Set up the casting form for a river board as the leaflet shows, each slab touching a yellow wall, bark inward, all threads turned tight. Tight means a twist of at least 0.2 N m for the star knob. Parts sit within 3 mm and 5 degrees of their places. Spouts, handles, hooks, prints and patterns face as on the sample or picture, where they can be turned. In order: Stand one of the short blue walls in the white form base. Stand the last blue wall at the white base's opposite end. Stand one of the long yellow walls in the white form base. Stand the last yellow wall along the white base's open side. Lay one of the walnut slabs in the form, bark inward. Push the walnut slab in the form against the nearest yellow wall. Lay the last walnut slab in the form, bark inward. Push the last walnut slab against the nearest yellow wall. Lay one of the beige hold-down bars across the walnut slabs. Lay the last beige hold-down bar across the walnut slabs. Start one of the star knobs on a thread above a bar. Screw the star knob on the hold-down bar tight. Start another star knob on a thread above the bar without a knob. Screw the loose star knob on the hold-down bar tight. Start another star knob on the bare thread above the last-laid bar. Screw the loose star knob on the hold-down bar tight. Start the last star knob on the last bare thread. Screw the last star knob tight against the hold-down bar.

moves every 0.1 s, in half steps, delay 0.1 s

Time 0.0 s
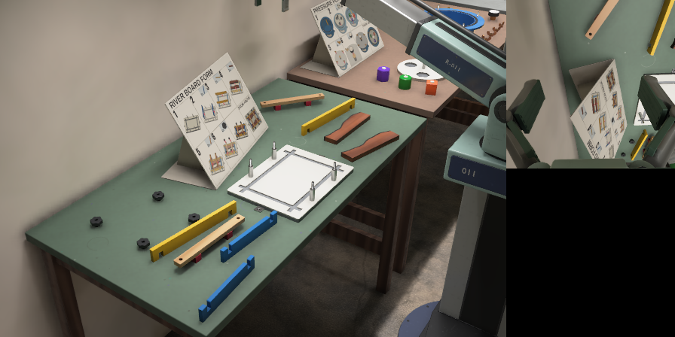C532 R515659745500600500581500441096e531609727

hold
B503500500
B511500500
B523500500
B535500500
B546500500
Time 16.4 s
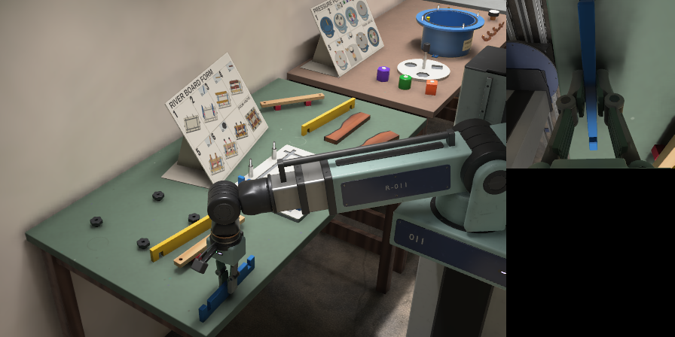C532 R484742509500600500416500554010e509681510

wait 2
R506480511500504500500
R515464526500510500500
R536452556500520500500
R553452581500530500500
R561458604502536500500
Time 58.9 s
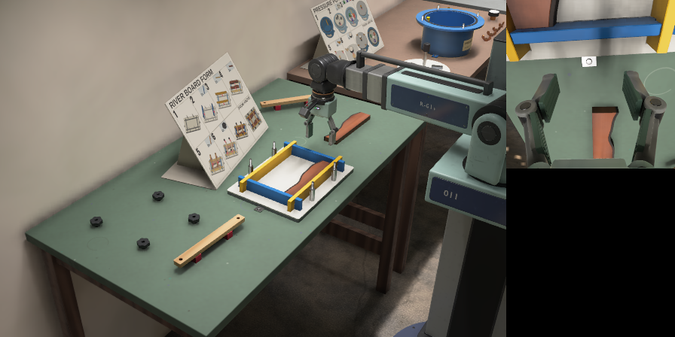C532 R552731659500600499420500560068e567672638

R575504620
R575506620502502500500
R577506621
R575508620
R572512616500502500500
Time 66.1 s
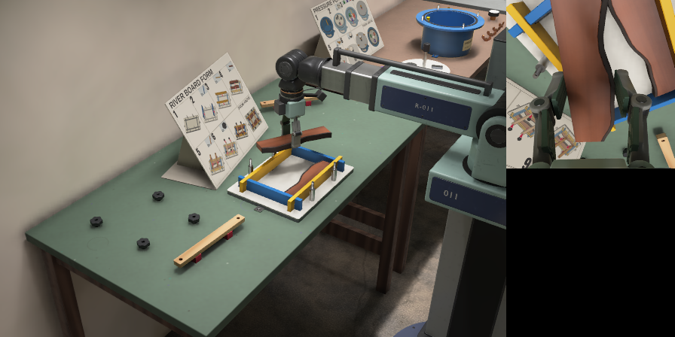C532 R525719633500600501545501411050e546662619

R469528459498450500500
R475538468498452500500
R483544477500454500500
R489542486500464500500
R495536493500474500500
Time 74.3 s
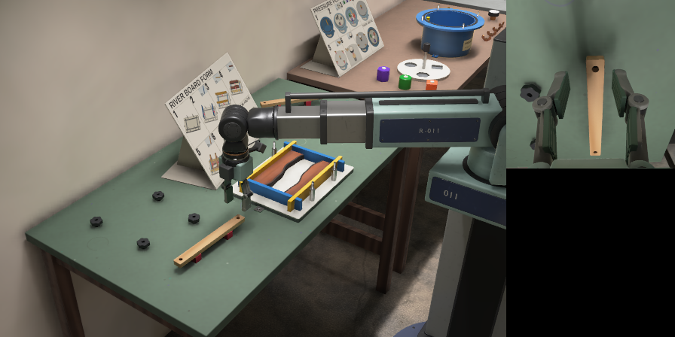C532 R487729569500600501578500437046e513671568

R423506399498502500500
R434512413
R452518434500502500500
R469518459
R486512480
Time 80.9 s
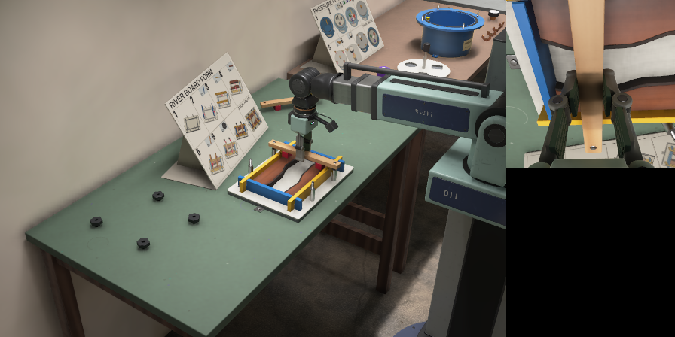C532 R536733635500600500441500419022e555674620

R500510500
R500506500
hold
hold
R500504500500500500513
hold
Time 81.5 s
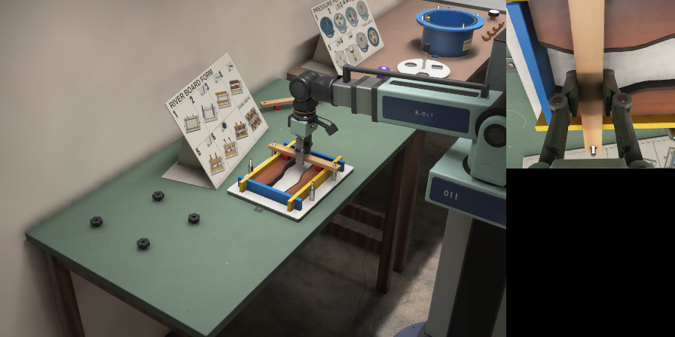C532 R536735635500600500441500419022e555675620

hold
hold
hold
hold
R500474500
R500446502500496500500
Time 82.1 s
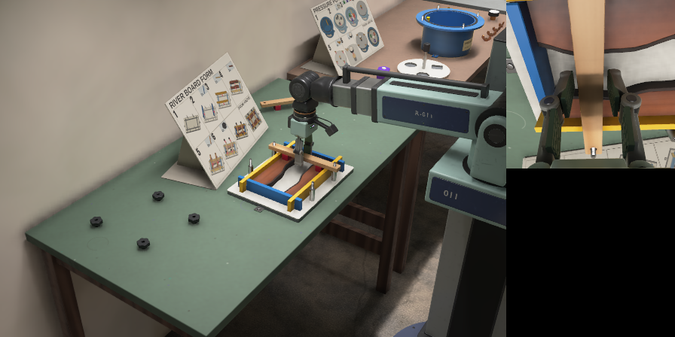C532 R536735635500600500441500419036e555676620

R499414515500486500500
R498398533500474500500
R499404567500466500500
R499424598500462500510
R500456624500460500500
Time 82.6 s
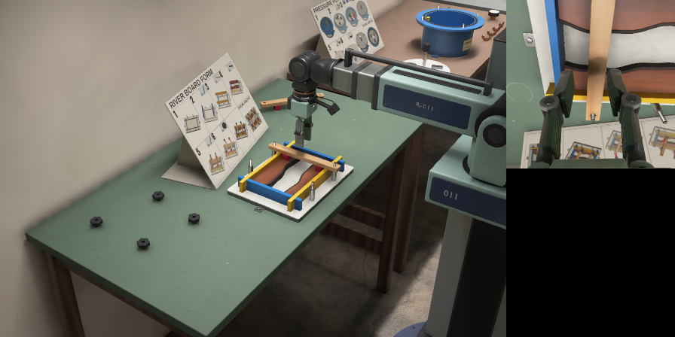C532 R536719640500600500451500413036e555663624

R499482637500458500500
R497504641500458500500
R497516641502460500500
R497522641502460500500
R499524641502460500500
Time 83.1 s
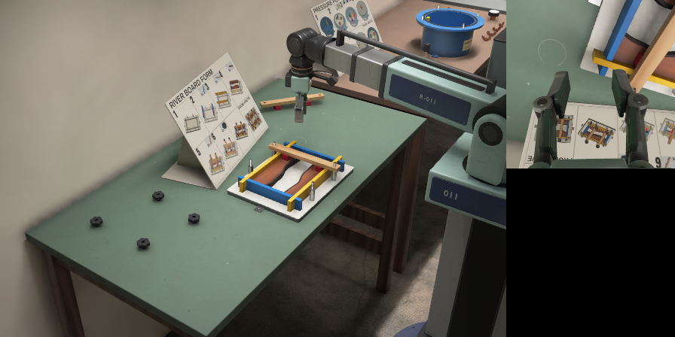C532 R535715667500600499479499402046e552659649

R499524641500460500500
R499524641500460500500
R499524641502460500500
R499526639502460500500
R499526641502464500500
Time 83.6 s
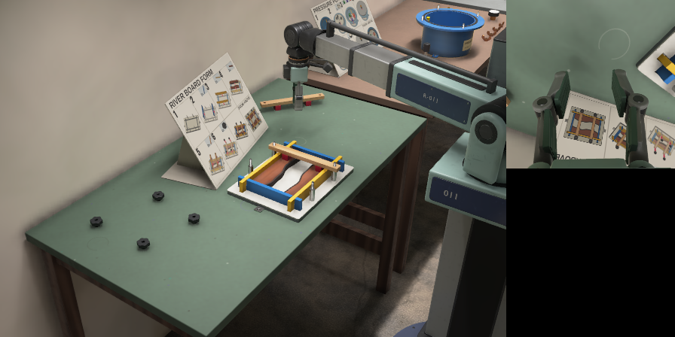C532 R535720696500600499508499400046e550663677

R499526639500468500500
R499526641500478500500
R499526639
R498530633
R498532623
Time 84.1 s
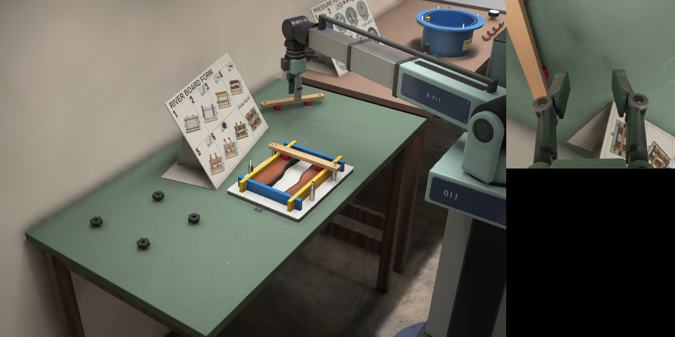C532 R534725725500600499528499404046e548668705

R499534596
R500532569
R500522539
hold
hold
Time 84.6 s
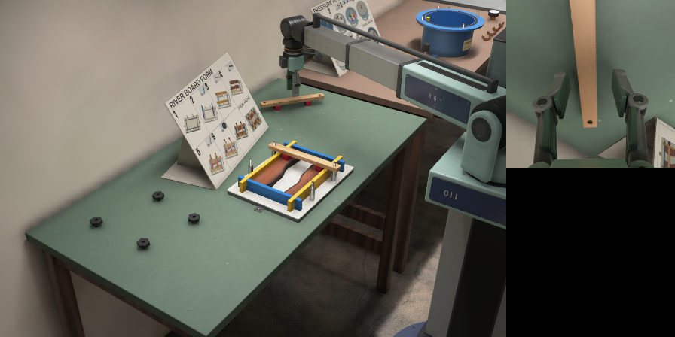C532 R534732745500600500528499404046e546674723

hold
R500524498
R500546500
R500560500
R500554500
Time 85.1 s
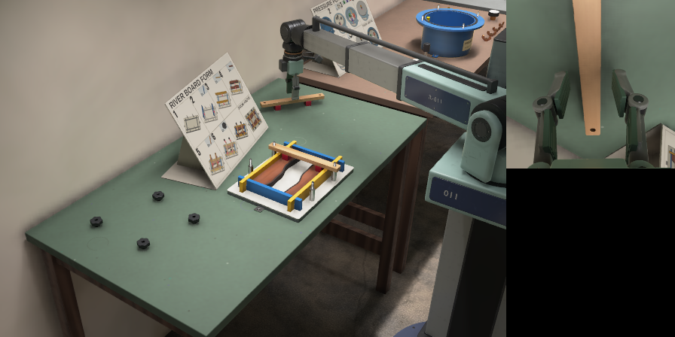C532 R534737745500600500528500404046e546677724

R500534500
R500518500
hold
R500502500500500500460
R500500500500500500460
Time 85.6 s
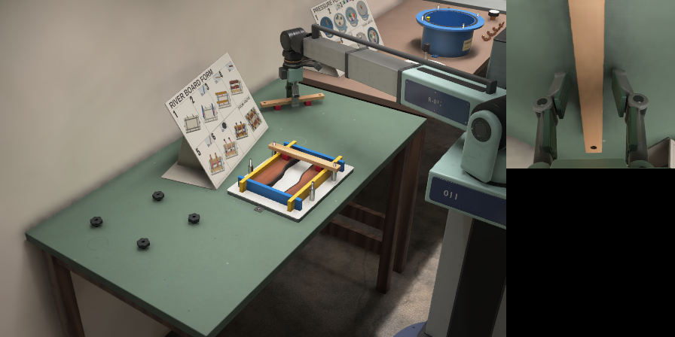C532 R534742745500600500528500404046e546683724

R500500500500500500460
R500500500500500500463
hold
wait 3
R500476498
R501448496
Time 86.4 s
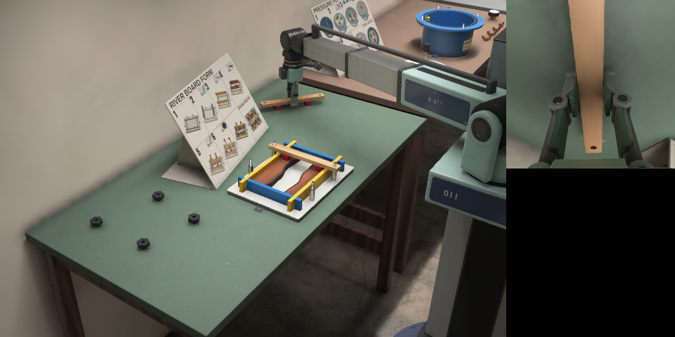C532 R534742745500600500528500404022e546683724

R502414487
R501394475
R501386453
R502394428
R503414404
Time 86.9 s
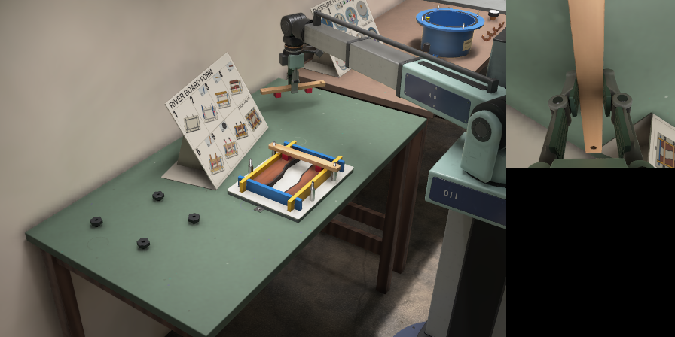C532 R534726742500600500528500404022e546669720

R504438385500502500500
R503466373500510500500
R502484367500518500500
R504498365500526500500
R503504363500530500500
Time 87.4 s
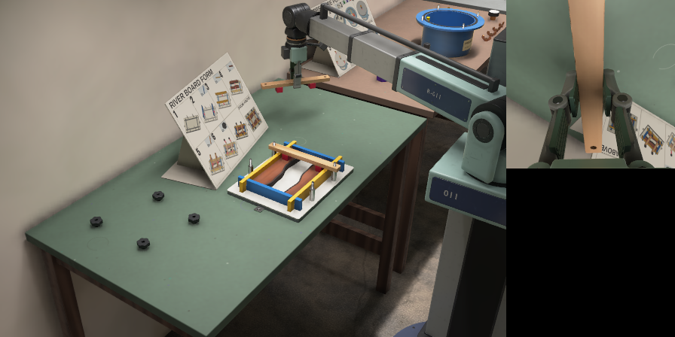C532 R535714719500600501524500403022e548658698

R503508363498532500500
R501510361498530500500
R497510364498530500500
R493510363500530500500
R489508363500530500500
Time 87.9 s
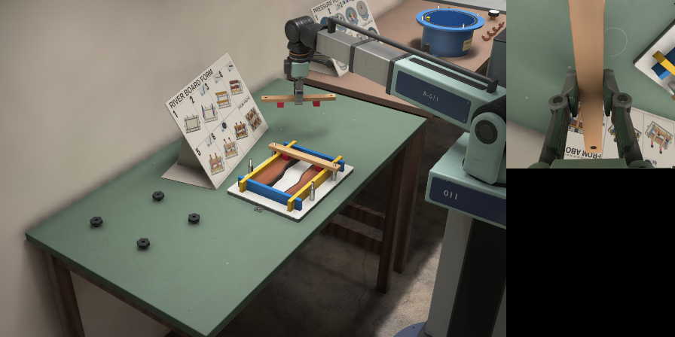C532 R535715690500600500502500400022e551659670

R485508364500532500500
R481508365498532500500
R477510366498530500500
R474510367498530500500
R469510365500530500500
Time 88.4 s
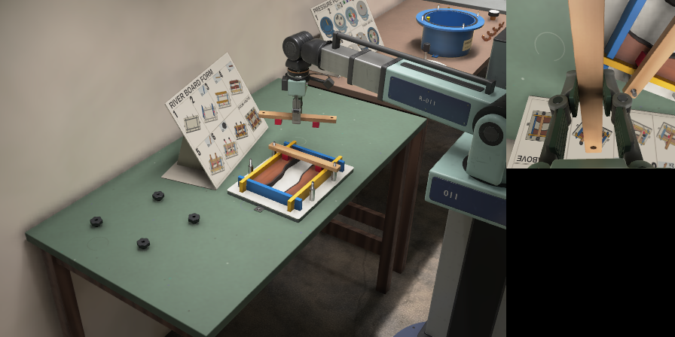C532 R532717662500600500479500402022e550661644

R465510366500530500500
R462510369500530500500
R460512369498530500500
R460514371498532500500
R463518377498530500500
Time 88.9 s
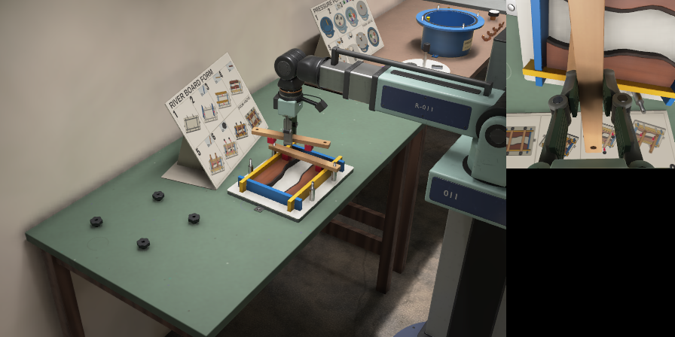C532 R525719634501600501459501409022e545663620

R465520387498528500500
R474526411498522500500
R482528440498516500500
R490522469
hold
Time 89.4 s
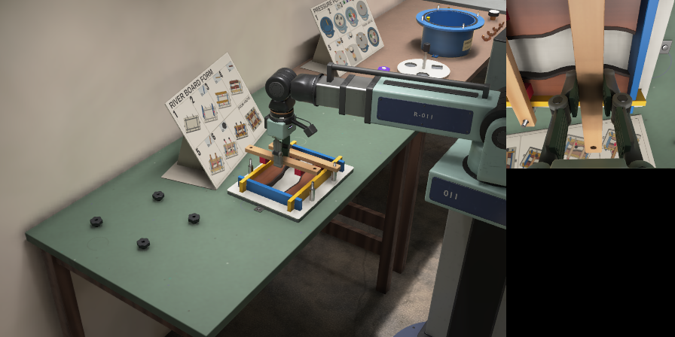C532 R519724612501600500443501418022e541667602

hold
R500500498
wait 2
R500506500
R500514502
R500518502
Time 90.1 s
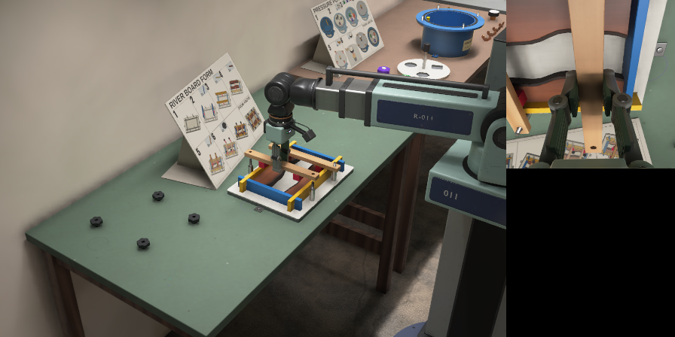C532 R518726611501600499441500419022e540668601

R500518500
R500516500
R500518500
R500522500
R500528500500500502500
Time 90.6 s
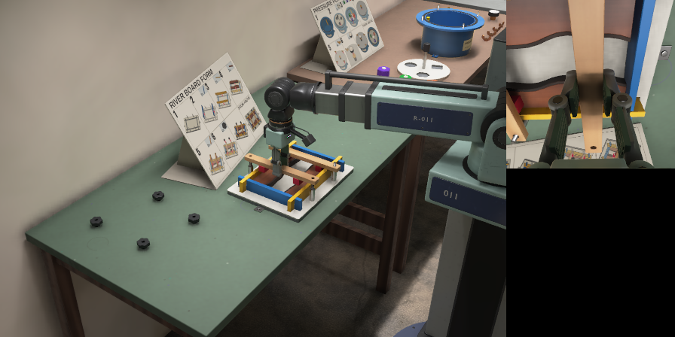C532 R518730611501600499441500419022e540671601

R500526500
R500522500
R500514500
R500510500
hold
